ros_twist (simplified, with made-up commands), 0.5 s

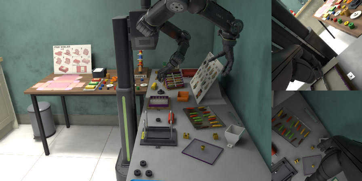R 421 -360 376, -70 -12 -71, 70 13 -71, 81, tips 13 -10 103, 18 89 104, 3 90 105, -11 90 102, -24 88 86. L 140 64 154, -11 -2 -99, 99 -3 -11, 0, tips 13 -35 104, 19 -45 105, 6 -44 105, -9 -35 47, -18 -35 42. Base. Camera 178 -1492 716, -13 92 -37, 99 12 -6

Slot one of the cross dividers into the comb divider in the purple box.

right_twist: {linear: {x: -0.001, y: -0.001, z: 0.000}, angular: {x: 0.00, y: 0.00, z: 0.00}}
right_gripper: {position: 0.081}
right_thumb: {thumb_x: 0.000, thumb_y: 0.000, thumb_z: 0.000}
right_index: {index_x: 0.000, index_y: 0.000, index_z: 0.000}
right_middle: {middle_x: 0.000, middle_y: 0.000, middle_z: 0.000}
right_ring: {ring_x: 0.000, ring_y: 0.000, ring_z: 0.000}
right_little: {little_x: 0.000, little_y: 0.000, little_z: 0.000}
left_twist: {linear: {x: 0.035, y: -0.067, z: -0.145}, angular: {x: 0.00, y: 0.01, z: -0.01}}
left_gripper: {position: 0.000}
left_thumb: {thumb_x: -0.001, thumb_y: 0.001, thumb_z: 0.003}
left_index: {index_x: 0.000, index_y: 0.000, index_z: 0.000}
left_middle: {middle_x: 0.000, middle_y: 0.000, middle_z: 0.000}
left_ring: {ring_x: -0.001, ring_y: -0.003, ring_z: 0.000}
left_little: {little_x: 0.000, little_y: 0.000, little_z: 0.000}
cmd_vel: {linear: {x: 0.000, y: 0.000}, angular: {z: 0.000}}
